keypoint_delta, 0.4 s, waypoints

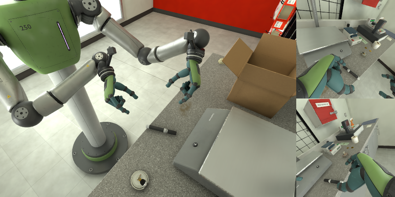R -77 468 403, 79 54 -30, -35 0 -94, 43, tips 15 7 125, 15 86 126, 6 44 75, -10 40 66, -22 39 60. L 97 438 430, -70 68 -24, -51 -23 83, 47, tips 15 -4 124, 15 -89 125, 6 -43 75, -10 -40 66, -21 -39 59. Camera 597, -1 74 68, 100 2 0

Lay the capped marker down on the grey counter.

done
